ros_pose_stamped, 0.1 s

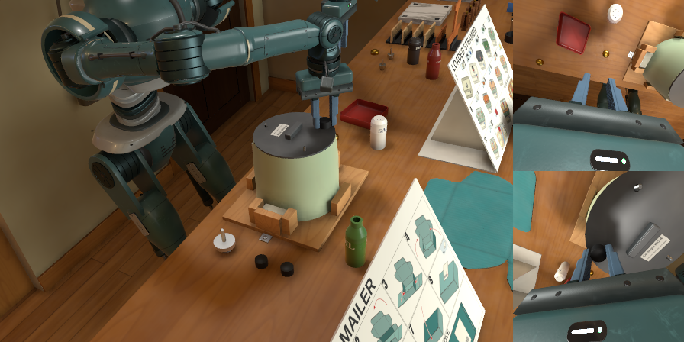R 495 18 190, 0 0 -100, -75 -66 0, 27. L 426 268 255, -1 1 -100, 0 -100 -1, 30. Base. Camera 882 -836 761, -45 66 -60, 86 50 -10
right_pose: {position: {x: 0.4950, y: 0.0179, z: 0.1898}, orientation: {x: -0.911, y: 0.413, z: 0.002, w: 0.001}}
right_gripper: {position: 0.0273}
left_pose: {position: {x: 0.4265, y: 0.2681, z: 0.2554}, orientation: {x: -1.000, y: 0.000, z: 0.005, w: 0.003}}
left_gripper: {position: 0.0304}
base: {forward: 0.0000, left: 0.0000, turn_left: 0.000}

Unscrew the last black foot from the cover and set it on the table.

right_pose: {position: {x: 0.4941, y: 0.0184, z: 0.1898}, orientation: {x: -0.983, y: 0.184, z: 0.001, w: 0.003}}
right_gripper: {position: 0.0000}
left_pose: {position: {x: 0.4264, y: 0.2682, z: 0.2554}, orientation: {x: -1.000, y: 0.000, z: 0.005, w: 0.003}}
